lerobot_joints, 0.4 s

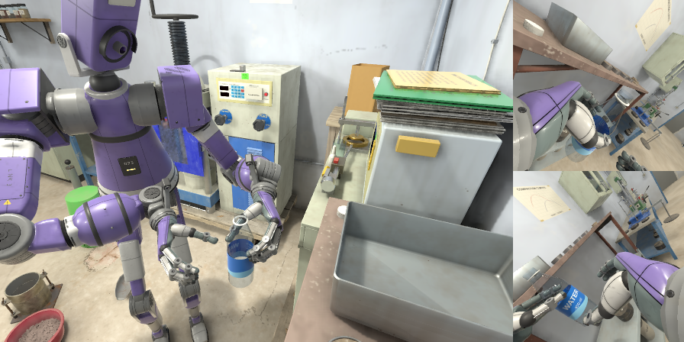R joints 71 11 -100 113 -30 -91 173, 432 147 8, 60 77 -22, 79 -61 0, 78, tips 15 0 125, 21 93 126, 4 93 125, -12 94 122. L joints 13 28 17 123 63 -52 52, 479 226 52, 40 -85 -34, -90 -43 0, 48, tips 15 -12 124, 20 -75 125, 4 -75 126, -13 -75 121. Torso joints 492. Camera 843 115 442, -81 32 -49, 37 93 -1
{"right_j1.pos": 70.6, "right_j2.pos": 11.0, "right_j3.pos": -100.3, "right_j4.pos": 113.0, "right_j5.pos": -29.8, "right_j6.pos": -90.9, "right_j7.pos": 172.5, "right_grip.pos": 81, "right_thumb_x.pos": 15.0, "right_thumb_y.pos": 0.4, "right_thumb_z.pos": 124.9, "right_index_x.pos": 21.0, "right_index_y.pos": 93.0, "right_index_z.pos": 125.6, "right_middle_x.pos": 4.0, "right_middle_y.pos": 93.0, "right_middle_z.pos": 125.4, "right_ring_x.pos": -12.5, "right_ring_y.pos": 93.6, "right_ring_z.pos": 121.7, "left_j1.pos": 12.6, "left_j2.pos": 28.0, "left_j3.pos": 16.9, "left_j4.pos": 122.6, "left_j5.pos": 62.7, "left_j6.pos": -52.1, "left_j7.pos": 51.9, "left_grip.pos": 50, "left_thumb_x.pos": 15.1, "left_thumb_y.pos": -12.3, "left_thumb_z.pos": 124.3, "left_index_x.pos": 20.5, "left_index_y.pos": -75.3, "left_index_z.pos": 125.3, "left_middle_x.pos": 3.6, "left_middle_y.pos": -75.5, "left_middle_z.pos": 125.5, "left_ring_x.pos": -12.9, "left_ring_y.pos": -74.8, "left_ring_z.pos": 121.5, "t1.pos": 491.7}

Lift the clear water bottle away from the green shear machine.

{"right_j1.pos": 70.6, "right_j2.pos": 11.1, "right_j3.pos": -100.3, "right_j4.pos": 113.0, "right_j5.pos": -29.8, "right_j6.pos": -90.9, "right_j7.pos": 172.5, "right_grip.pos": 81, "right_thumb_x.pos": 15.1, "right_thumb_y.pos": 0.4, "right_thumb_z.pos": 124.9, "right_index_x.pos": 21.0, "right_index_y.pos": 93.1, "right_index_z.pos": 125.6, "right_middle_x.pos": 4.0, "right_middle_y.pos": 93.4, "right_middle_z.pos": 125.3, "right_ring_x.pos": -12.5, "right_ring_y.pos": 92.9, "right_ring_z.pos": 121.7, "left_j1.pos": 12.9, "left_j2.pos": 26.7, "left_j3.pos": 15.1, "left_j4.pos": 123.5, "left_j5.pos": 59.9, "left_j6.pos": -51.9, "left_j7.pos": 53.2, "left_grip.pos": 35, "left_thumb_x.pos": 15.1, "left_thumb_y.pos": -42.4, "left_thumb_z.pos": 118.3, "left_index_x.pos": 20.1, "left_index_y.pos": -57.7, "left_index_z.pos": 121.4, "left_middle_x.pos": 4.1, "left_middle_y.pos": -66.1, "left_middle_z.pos": 123.3, "left_ring_x.pos": -11.9, "left_ring_y.pos": -69.8, "left_ring_z.pos": 120.7, "t1.pos": 491.7}
